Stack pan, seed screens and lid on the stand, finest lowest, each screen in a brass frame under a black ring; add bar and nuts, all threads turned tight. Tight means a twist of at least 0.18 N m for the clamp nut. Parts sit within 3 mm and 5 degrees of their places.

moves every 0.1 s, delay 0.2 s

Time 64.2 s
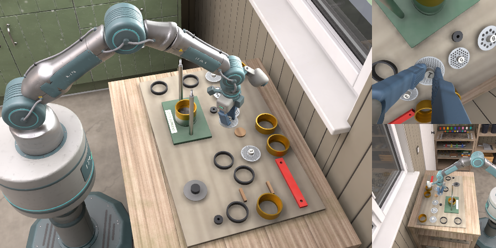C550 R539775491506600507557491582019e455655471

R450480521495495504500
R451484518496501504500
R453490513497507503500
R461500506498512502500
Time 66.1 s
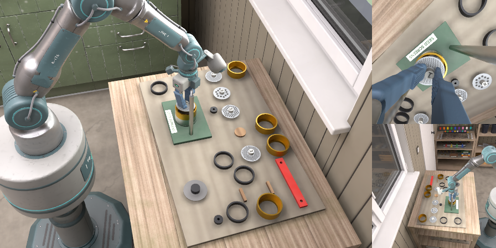C550 R504771502499600498567502575019e439641478

R499500499
R499502499
R499504500
R499504500
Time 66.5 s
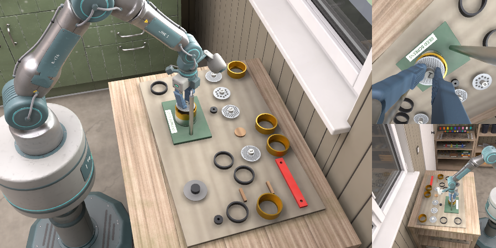C550 R503772503499600498567502575019e439641478

R499504500
R499504500
R500504501
R500504501
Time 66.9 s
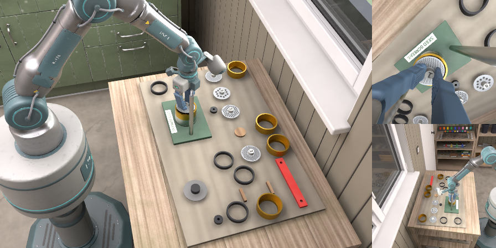C550 R503774503499600498567502575019e440643479

R500504500501500499500
R500504499
R499504499502500499500
R499504499502500499500
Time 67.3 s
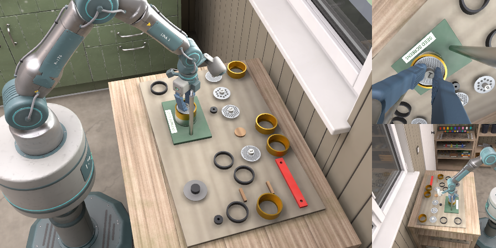C550 R504776503499600499567501575019e441643479

R499504499
R499504499501500499500
R499505499501500498500
R499504499
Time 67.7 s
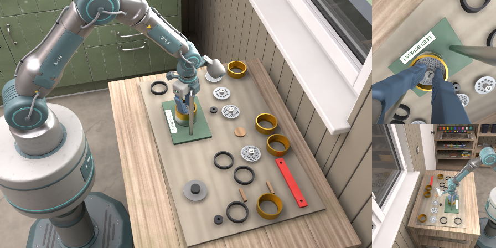C550 R504779503501600501567499575019e442644479

R499501499501500499500
hold
hold
hold
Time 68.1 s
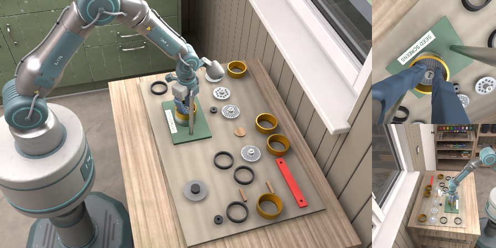C550 R504780503502600502567497575019e442644479

hold
R499498500500500500510
R499498500500500500503
hold
R500496499
R499494499
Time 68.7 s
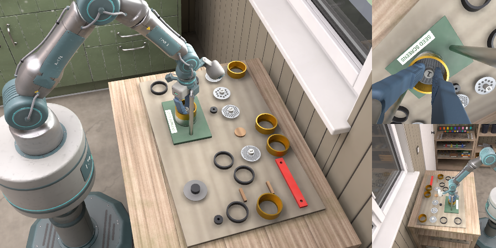C550 R504780504502600502567497575026e442644479

R499489499
R499484500
R499480499
R498477499
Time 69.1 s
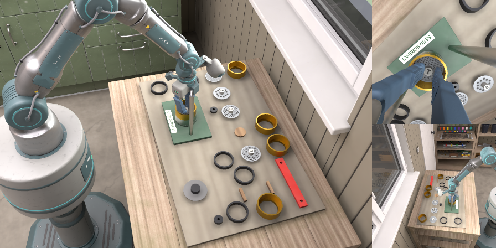C550 R504777504502600502567497575022e441643479

R494469501
R488462504
R475462509500498500500
R465469516500497501497
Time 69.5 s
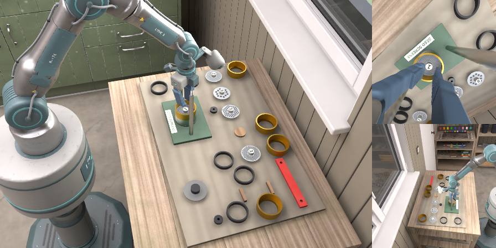C550 R503766504502600502567497575022e436639477

R458481525500496501500
R457494533500495500500
R460507539500494500500
R466515542501493501500
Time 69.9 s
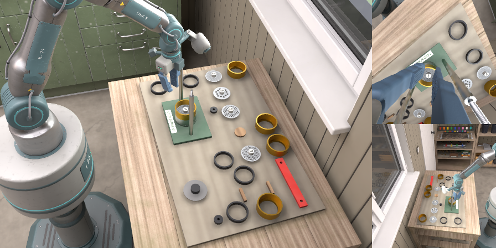C550 R488756512502600502563497577020e422631477

R475525543501492501500
R485532543501491501500
R493538541501490501500
R497541538501490500500
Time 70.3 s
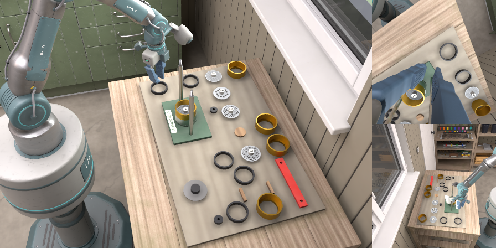C550 R476765532502600502553497585019e421634489

R500540530501492500500
R500537521501494500500
R501529511
R500520504
